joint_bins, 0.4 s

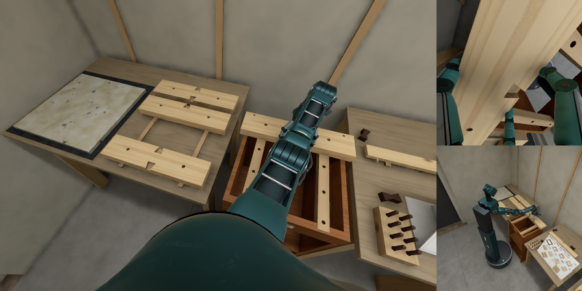R joints 37 59 45 7 -77 164, 556 -354 89, -20 8 -98, -91 36 21, 128, tips 0 -91 149, 55 32 156, -54 31 155. Torso joints 633. Base. Camera 103 -5 698, 58 -3 -82, -6 -100 0

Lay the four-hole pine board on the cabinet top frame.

128 128 130 128 127 130 196 128 128 128 128 128 128 128 128 128 128 128 128 128
